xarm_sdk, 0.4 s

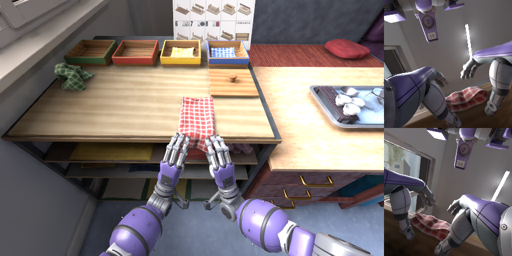R 495 -52 -12, 90 37 25, -27 0 96, 86, tips 15 -4 125, 21 97 125, 4 98 126, -12 97 121. L 496 20 -7, 89 -38 24, 26 0 -96, 86, tips 15 4 125, 21 -97 126, 4 -97 125, -12 -98 121. Base. Head 0 50. Camera 197 0 435, 64 0 -77, 0 -100 0
right.set_servo_cartesian([494.5, -51.7, -11.7, 75.4, 5.7, 110.9])
right.set_gripper_position(764)
right.move_thumb(14.7, -4.0, 124.5)
right.move_index(21.2, 97.0, 125.2)
right.move_middle(3.7, 97.7, 125.6)
right.move_ring(-12.2, 97.3, 121.3)
left.set_servo_cartesian([496.3, 19.8, -6.9, -75.8, 5.7, -111.9])
left.set_gripper_position(760)
left.move_thumb(14.7, 3.9, 124.6)
left.move_index(21.2, -96.7, 125.8)
left.move_middle(3.9, -97.1, 125.2)
left.move_ring(-12.5, -97.6, 121.3)
base.move(0.0, 0.0, 0.0)
head.move(0.1, 50.0)

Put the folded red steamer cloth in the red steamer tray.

right.set_servo_cartesian([504.8, -50.5, -9.5, 75.0, 5.8, 110.8])
right.set_gripper_position(665)
right.move_thumb(14.9, 1.9, 124.6)
right.move_index(21.1, 89.6, 125.2)
right.move_middle(3.7, 92.0, 125.6)
right.move_ring(-12.2, 90.1, 121.3)
left.set_servo_cartesian([506.2, 19.7, -5.5, -75.3, 5.9, -111.8])
left.set_gripper_position(671)
left.move_thumb(14.8, -1.9, 124.7)
left.move_index(21.2, -92.4, 125.9)
left.move_middle(3.9, -89.7, 125.2)
left.move_ring(-12.4, -89.4, 121.3)
head.move(0.0, 50.0)
